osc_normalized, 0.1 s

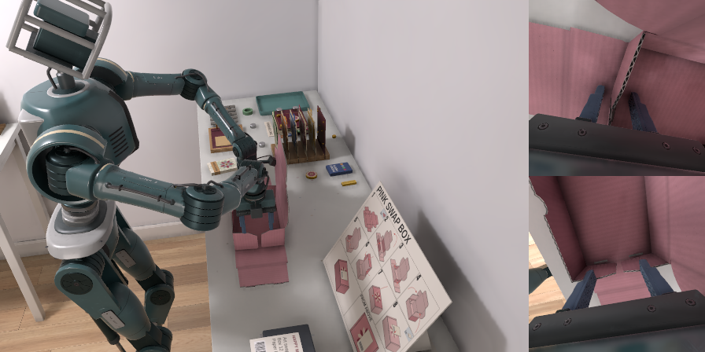R 462 -70 82, 2 9 -100, 100 -1 2, 69. L 470 146 17, 7 0 -100, -3 -100 0, 40. Base. Camera 393 -1199 1027, 7 82 -56, 99 -12 -6

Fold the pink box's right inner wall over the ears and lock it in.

[0.000, 0.000, 0.000, 0.000, 0.000, 0.000, -0.26, -0.001, 0.000, -0.005, 0.000, 0.000, 0.000, 0.28, 0.000, 0.000, 0.000]
